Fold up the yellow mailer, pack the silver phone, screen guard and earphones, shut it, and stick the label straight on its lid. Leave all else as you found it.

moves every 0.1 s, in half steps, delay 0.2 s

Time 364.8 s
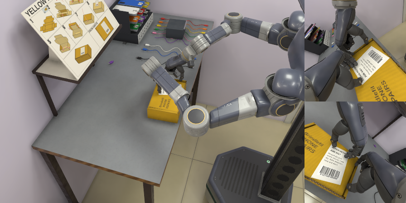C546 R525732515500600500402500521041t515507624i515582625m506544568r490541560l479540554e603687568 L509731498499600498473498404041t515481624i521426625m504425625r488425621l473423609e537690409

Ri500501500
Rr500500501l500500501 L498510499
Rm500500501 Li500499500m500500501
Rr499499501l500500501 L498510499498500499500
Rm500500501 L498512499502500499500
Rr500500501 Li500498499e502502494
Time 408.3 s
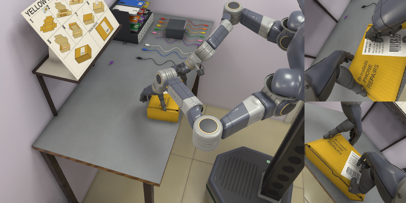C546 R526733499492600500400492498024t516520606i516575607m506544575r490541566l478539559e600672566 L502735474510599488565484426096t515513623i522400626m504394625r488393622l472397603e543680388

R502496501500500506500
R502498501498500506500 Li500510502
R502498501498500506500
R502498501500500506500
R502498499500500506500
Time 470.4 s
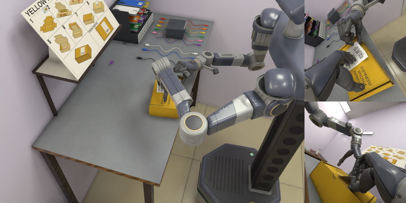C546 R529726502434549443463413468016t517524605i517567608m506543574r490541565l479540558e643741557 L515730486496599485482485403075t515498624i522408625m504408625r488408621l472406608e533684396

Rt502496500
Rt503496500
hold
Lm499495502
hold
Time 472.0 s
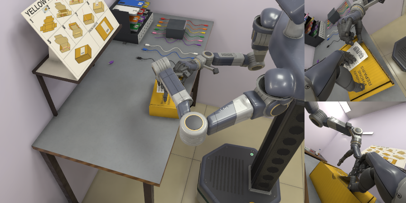C546 R529726502434549443463413468017t519523606i517567608m506543574r490540566l478539559e643741557 L515730486496599485482485403076t515498624i522408625m504408625r488408621l472406608e533684396

hold
hold
hold
hold
hold
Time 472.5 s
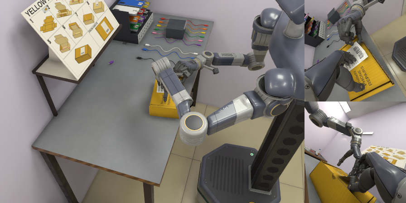C546 R529726502434549443463413468017t519523606i517567608m506543574r490540566l478539559e643741558 L515730486496599485482485403075t515498624i522408625m504408625r488408621l472406608e533684396

Lm500493501
hold
hold
hold
hold
Lm499493501
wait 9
Lm499493500
hold
hold
hold
Li499500500m499493501
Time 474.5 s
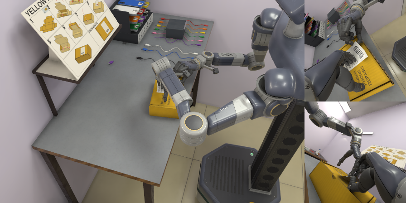C546 R529726502434549443463413468017t519523606i517567608m506543574r490540566l478539559e643741558 L515730486496599485482485403076t515498624i522408625m504407625r488408621l472406608e533684396

hold
hold
Lm499494502
hold
Lm500494502
hold
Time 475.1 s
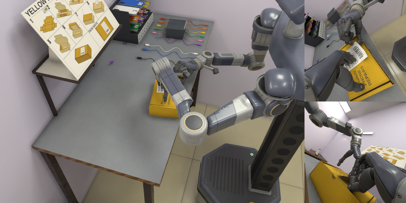C546 R529726502434549443463413468017t519523606i517567608m506543574r490540566l478539559e643741558 L515730486496599485482485403076t515498624i521408625m504407625r488408621l472406608e533684396

hold
hold
hold
hold
hold
hold
Lm499493501
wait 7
Lm499493502
hold
hold
hold
hold
hold
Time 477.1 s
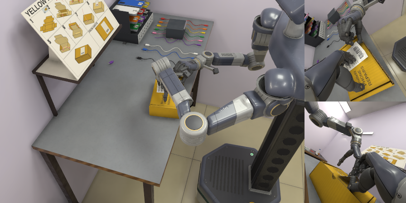C546 R529726502434549443463413468017t519523606i517567608m506543574r490540566l478539559e643741558 L515730486496599485482485403076t515498624i521408625m504408626r488408621l472406608e533684396

Lm500493501
hold
hold
Lm499493500
hold
hold
Lm499493501
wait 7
Lm500493502
hold
hold
hold
hold
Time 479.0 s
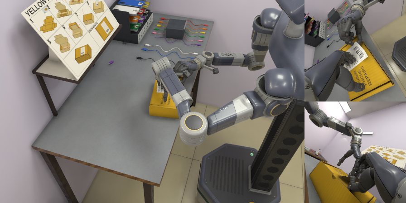C546 R529726502434549443463413468017t519523606i517567608m506543574r490540566l478539559e643741558 L515730486496599485482485403076t515498624i521408625m504408625r488408621l472406608e533684396

hold
hold
Lm499493501
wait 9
Lm499493500
hold
hold
hold
hold
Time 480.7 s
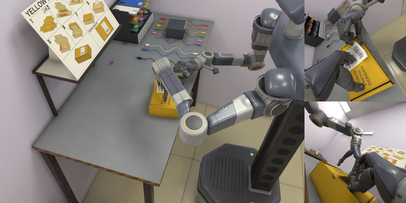C546 R529726502434549443463413468017t519523606i517567608m506543574r490540566l478539559e643741558 L515730486496599485482485403076t515498624i521408625m504407625r488408621l472406608e533684396

hold
Li501500500m500494502
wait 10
Lm499494501
hold
hold
hold
hold
hold
hold
hold
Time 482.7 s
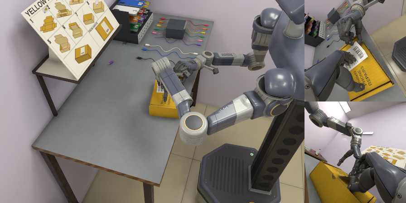C546 R529726502434549443463413468017t519523606i517567608m506543574r490540566l478539559e643741558 L515730486496599485482485403076t515498624i521408625m504408625r488408621l472406608e533684396

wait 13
Lm500494501
hold
hold
hold
hold
hold
hold
hold
hold
hold
hold
Lm499494502
hold
hold
hold
hold
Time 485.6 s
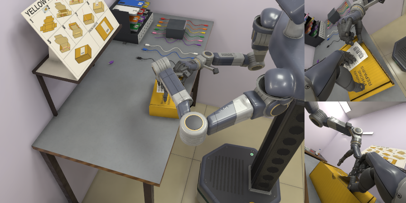C546 R529726502434549443463413468017t519523606i517567608m506543574r490540566l478539559e643741558 L515730486496599485482485403076t515498624i521408625m504408626r488408621l472406608e533684396

Lm500494501
hold
hold
hold
hold
Lm499494500
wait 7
Lm500495502
hold
hold
hold
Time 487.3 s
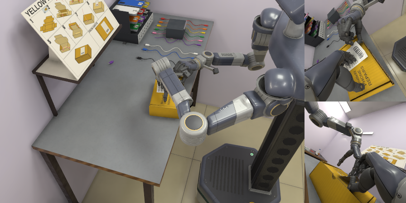C546 R529726502434549443463413468017t519523606i517567608m506543574r490540566l478539559e643741558 L515730486496599485482485403076t515498624i521408625m504407625r488408621l472406608e533684396

hold
R505502497
R507498496
R512496495
R514498496
R516498494
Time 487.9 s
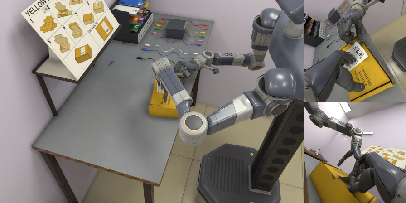C546 R529726502434549443463413468019t519521606i517567608m506543574r490540566l478539559e643741558 L515730486496599485482485403076t515498624i521408625m504408625r488408621l472406608e533684396

R519500493 Lm499494501
R520502495e517492505
R520500497t498503500e518490509
R520502495t497509500e520488510
R520500495t497510499e519488508
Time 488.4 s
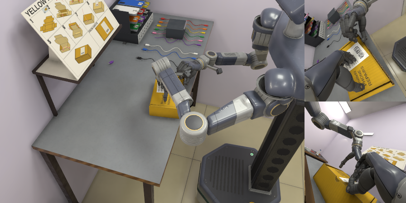C546 R533725501434549443463413468023t521517606i517567608m506543574r490540566l478539559e647740559 L515730486496599485482485403076t515498624i521408625m504408625r488408621l472406608e533684396

R515500498t498508499e513492506
Re503498503
R501500498
Rt500500501
hold
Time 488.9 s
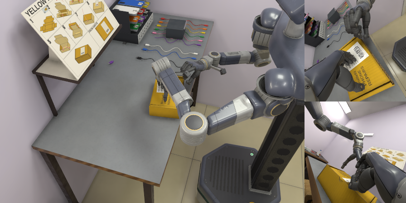C546 R537725500434549443463413468012t518528606i517567608m506543574r490540566l478539559e651737560 L515730486496599485482485403076t515498624i521408625m504408625r488408621l472406608e533684396

Lm500494501
hold
R500502500
hold
R500500500
hold
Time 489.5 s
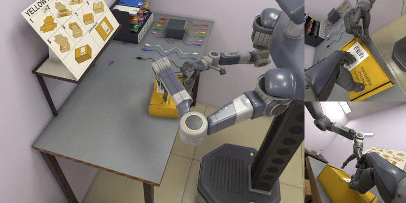C546 R537725500434549443463413468012t518528607i517567608m506543574r490540566l478539559e651738560 L515730486496599485482485403076t515498624i521408625m504408625r488408621l472406608e533684396

hold
R502484509t499491500i499508500e496488520 L501502496
R504468516t499490500i499509499e493478538 L501492496
R503470520505496497500e485470550 L502486492
R499476516510490495500 L505482483m500501500
R492486512518482489500t499499500 L507484469m500505499
R485496510526476483500 L510490459e514496467
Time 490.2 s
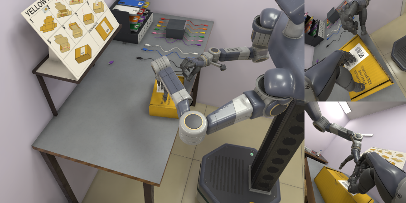C546 R537721503436550443463414466025t517519607i516575607m506544574r490540566l478539559e649733568 L515729485497599483482483403078t515498624i521408625m504402626r488408621l472406608e533682396

R479502508531472480500i500500501 L507494454e517498461
R477504508533470478500 L507496454m500501500e516498465
R479504508533470478500e400398550 L508500459m500501500e518502468
R479504506533470478500e404402528 L508502465
R479508506535470479500e404414509 L507506475
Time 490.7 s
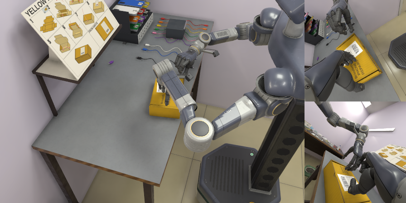C546 R533721506459574446461432437026t516518607i516576608m506544574r490540566l478539559e627710591 L517726475497598483483483403076t515498624i521408625m504407625r488408621l472406608e537681387

R482512503535470481500e409422498 L507514483
R488514499534474485500 L505514491
R494520492535476487500 L504514493
R500526487536476490500 L504516493
R503528484533478493500 L506516493
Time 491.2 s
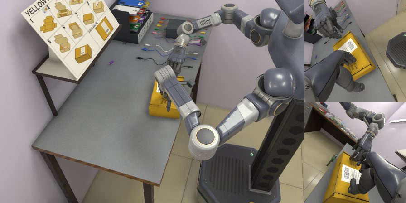C546 R529724508488593466473464411026t516518607i516576608m506544574r490540566l478539559e602686593 L518729469497598483483483403076t515498624i521408625m504408625r488408621l472406608e540683381

R504526485528482496500
R503524488522488496500e461474476 L503510497
R502522494513494498500e477482485 Lm501500501
R501518496
R502516499 Li499500500
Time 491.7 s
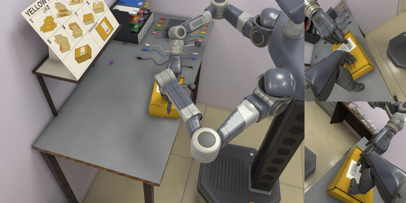C546 R529731506499600493489493401026t516518607i516576608m506544574r490540566l478539559e587675586 L518731468496599485483484403075t515498624i521408625m503408624r488408621l472406608e541685380

R502516501500500500500
R500516500 Lm501499502
R501514498
R502508499
R502506499
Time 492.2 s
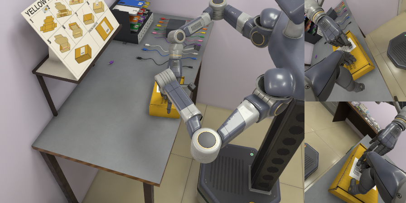C546 R529736505500600495490495401026t516518607i516576608m506544574r490540566l478539559e585677585 L518731468496599485483485403075t515498624i521408625m503408625r488408621l472406608e541685380

Lm501498501
Li501500500
Rt501499500
R501506496 Lm502497501
R500506492 Lm502497502
R501506490
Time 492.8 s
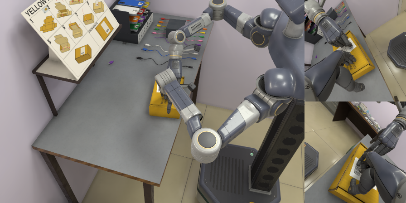C546 R529737505499600496490496401026t516518606i516576608m506544574r490540566l478539559e585677585 L518731468496599485483485403075t515498624i521408625m504409625r488408621l472406608e541685380

R503506490
R503506490 Lm501496501
R501506490 L504510495
R501504490500498500500
R501504490t500501500 Lm501496501
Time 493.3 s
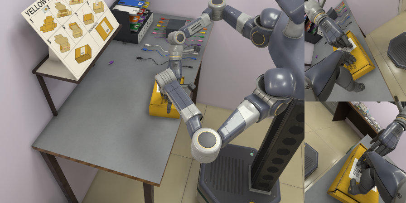C546 R529737504499600496489496401027t516517606i516576608m506544574r490540566l478539559e584677584 L518730468496599485483485403075t515498624i521408625m504409625r488408621l472406608e541685380

hold
R502506492498500499500 Lm501495501
hold
Rt499503500
R503506490
Rt499503499e499530498
Re503566497 Lm501494501
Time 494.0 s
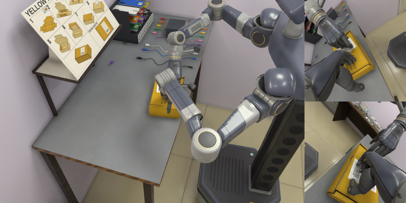C546 R529737503499600496490496401028t517516607i516576608m506544574r490540566l478539559e584676584 L518731468496599485483484403075t515498624i521408625m504409625r488408621l472406608e541685380

Rt499504499e506584493
Re504584487
Re504584480
Re503584474
Rt499504499e503580468 Lm501493501
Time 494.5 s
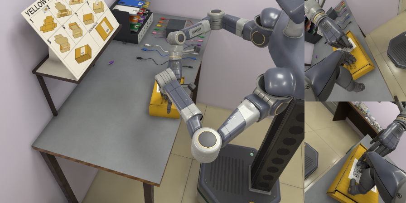C546 R529737504499600496490496401028t517517607i516576608m506544574r490540566l478539559e585691583 L518731468496599485483484403075t515498624i521408625m504409625r488408621l472406608e541685380

R502504492t497500503i499505503e503570468
R503500497t496494510i499507508e504542480
R503494505t496493511
R500488513t495493509i499506506
R500482521t497491505i500503503
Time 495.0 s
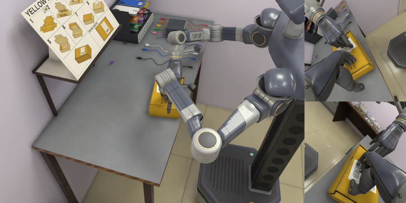C546 R529735503499600496490496401031t515516611i515581614m506544574r490540566l478539559e586708577 L518730468496599485483484403076t515498624i521408625m504407625r488408621l472406608e541685380

R499474525498508499500t498491502i500501501 Lm501496502
R502468521498518499500t502497499 Lm501496502
R500472521500530500500t503500498
R498480522500544500500
R496486522500552500500e533496522
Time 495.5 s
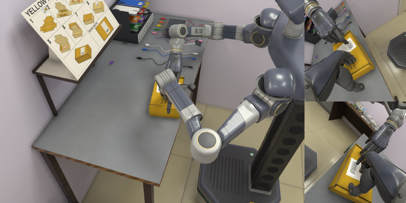C546 R529729508499600496480496402041t513508617i515584617m506544574r490540566l478539559e588706579 L518730468496599485483485403075t515498624i521408625m504408626r488408621l472406608e541685380

R496488522500556500500e531492522 Lm501495501
R495488524500556500500
R496490522500556500500
R496490522501556498500
R496490522501556498500
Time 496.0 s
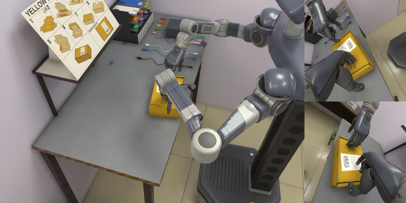C546 R528725515497600497435496424040t515509616i515584617m506544574r490540566l478539559e596705585 L518730468496599485483485403075t515498624i521408625m504408626r488408621l472406608e541685380

R496494520502558501500
R496500513502558501500e493490502
R496506507500556500500e483492495
R495512503500556500500e474498488 Lm501495500
R496516501500554500500e470502483
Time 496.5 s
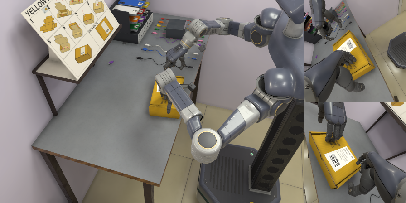C546 R526724520497600499405497469040t515509616i515584617m506544574r490540566l478539559e598703586 L518730468496599485483485403075t515498624i521408625m504408626r488408621l472406608e541685380

R498518501500548500500e470504481
R498518501501536498500
R498520501499522498500 Lm500495501
R498522499499512498500
R500524500501504496500
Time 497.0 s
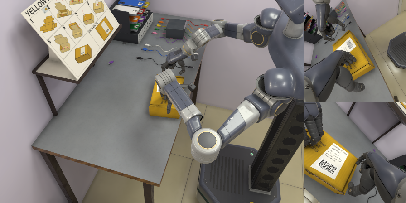C546 R525729520497600500401497511040t515509616i515584617m506544574r490540566l478539559e591704582 L518731468496599485483485403076t515498624i521408625m504407625r488408621l472406608e541685380

R500524500501500496500 Lm501495502
R500520500499500498500
R501514502499502498500
Lm501496501
hold
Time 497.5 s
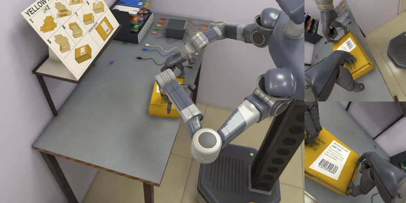C546 R525733520500600500401500514040t514509615i515584617m506544574r490540566l478539559e591706581 L518730468496599485483485403076t515498624i521408625m504407625r488408621l472406608e541685380

Rt501499501
L502508499
R500512500 L502498499
R500512500500498500500 L502488501
L497480512m501498501
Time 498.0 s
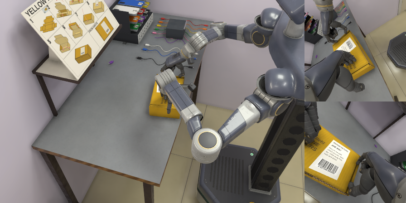C546 R524734521501600499401501515040t515509615i515584617m506544574r490540566l478539559e590706581 L518730467496599485483484403076t515498624i521408625m504406625r488408621l472406608e541685380

R502512501500500500500t501500501 L489478524m500503499
Ri500501500 L483484539m499504499
R502514501500500500500 L475490549e470482552
R501514502501500498500t501500502 L471492556
L471496558m500501500
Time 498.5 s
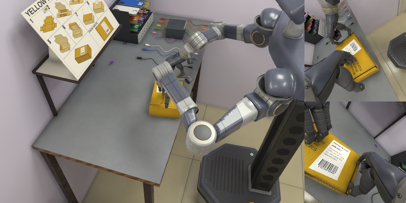C546 R524734520502600499401502515040t515509616i515584617m506544574r490540566l478539559e590706580 L515726474497598483482483403076t515498624i521408625m504407625r488408621l472406608e537682385

R502514501i500501501 L476502553
R502514501501500498500 L480508546
Ri500502501 L486514533
R502516501499500498500 L493520523
Ri499503501 L499522512
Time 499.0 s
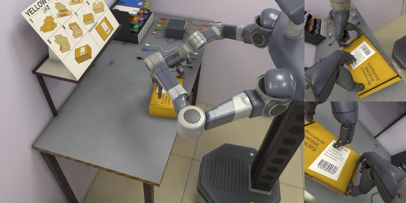C546 R524734521504600500401504515040t515508617i515583616m506544574r490540566l478539559e589706580 L508727488497598483482482403075t515498624i521408625m504408625r488408621l472406608e531681400

Rt501502500 L499520504e499502504
Ri499504501e506500502
Rt502502500i500504502
Ri500504502 L499508498m500498501
Rt502502500
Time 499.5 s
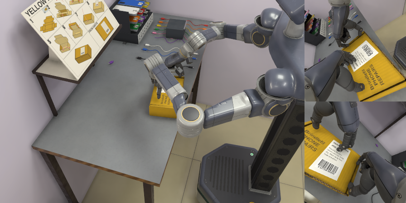C546 R524734520504600499401504515040t514508616i515584616m506544574r490540566l478539559e589705580 L508730490497599484482483403075t515498624i521408625m504409625r488408621l472406608e530682403

L503508497i499500500m500497501
Ri500505502 L523508494
Ri499505502 L542508493
L550510492i500499500m501496501
Rt499500500i499507502 L552508492
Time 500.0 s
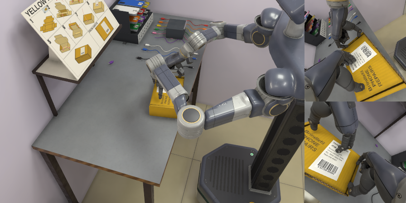C546 R524734521503600499401503515039t516509616i515583617m506544574r490540566l478539559e589705580 L511730490496599484483484403075t515498624i520408625m503409625r488408621l472406608e531682402

R504516501t499499500 L554508493
Ri500508502 L552508492m501496501
L552508492e504494487
Ri500508502 L548508499
L533508524m502497501
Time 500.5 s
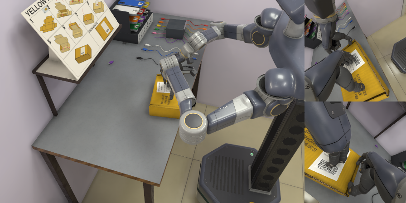C546 R524734520502600499401502515039t515509616i515583617m506544574r490540566l478539559e590706581 L524730489496599484483484403076t515498624i520407625m503408625r488408621l472406608e532683397

Ri500508502 L511508541
Ri500508502 L484506533
Ri500509502 L460506515i501500500m500492501
L449506504
L448506501m499493501e496494513
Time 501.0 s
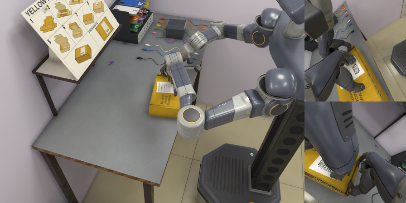C546 R524734520502600499401502515040t515509616i515584617m506544574r490540566l478539559e590706581 L527730495496599484482484403075t515498624i521407625m506410625r488408621l472406608e531682402

L445508503m498495501
L445508503
R500516500500498492500 L445508503
L449508496m497499501
L467508472
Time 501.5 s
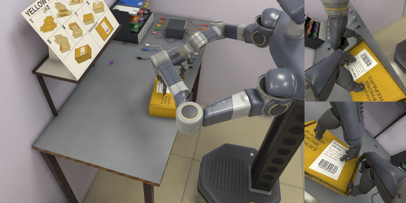C546 R524734520502600499401502515040t515509616i515585617m506544574r490540566l478539559e590706581 L513730497497599485482484403077t515498624i521408625m506405625r488408621l472406608e530682406

L482510447m496501501e509502461
L488510434m497504501e512498451
Rt499500500 L495510438m498508502
Ri499509502 L518512459m500509502
L540512478m501510501
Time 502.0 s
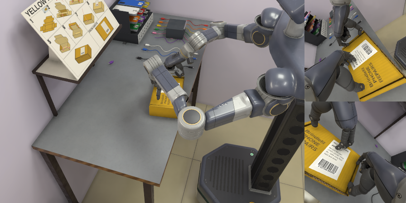C546 R524734521503600499401503514040t516509616i515584617m506544574r490540566l478539559e589705581 L507730487496599485482485403079t515498624i521408625m502400625r488408621l472406608e531683401

L553512484m504515501
L554512485m505517501e508496481
L553512488m503513500e504490485
Ri500510502 L553510490m503506500
L552508492
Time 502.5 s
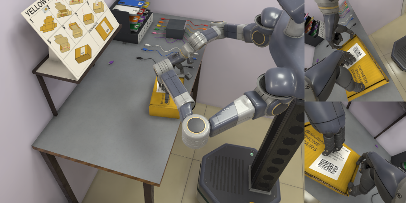C546 R524733520503600499401503514040t515509616i515584617m506544574r490540566l478539559e590705580 L518730483496599485483484403073t515498624i521408625m502412626r488408621l472406608e534684393

L546508493m501496500
L529506494m500493500
Lm499493500
L504506499m499493500
Lm500493500
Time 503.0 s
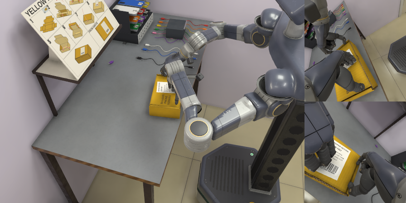C546 R524733520503600499401503514040t515509616i515584617m506544574r490540566l478539559e589706581 L528731481496599484483484403073t515498624i521407625m504413625r488408621l472406608e535683389

R502512501i501511502 L502502499m500493500
R502494501 L502484499m500493500
R502472501i501511501 L502466501m500494500
R500454500i500503500 L502454501m500500501e496472505
R510446503500498500500i499493499 L503454488500498500500m500503500e502470494
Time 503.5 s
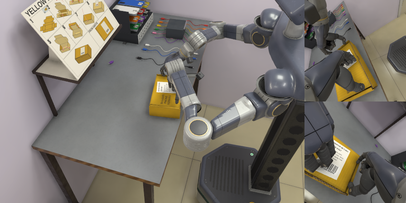C546 R524732521505600499401505514044t515509616i515593619m506544574r490540566l478539559e589705580 L528728482497599483483483403077t515498624i521408625m504405625r488408621l472406608e535683390

R528448517499488510500i499491499 L500456458502484501500
R545452532499478518500i500492499 L493458429504472501500m500502500
R551452538498474520500i500496499 L490458418506466500500
R553454538498474520500e593512538 L489460416506466500500e558490423
R551456538498474520500 L489460418506466500500e562484431
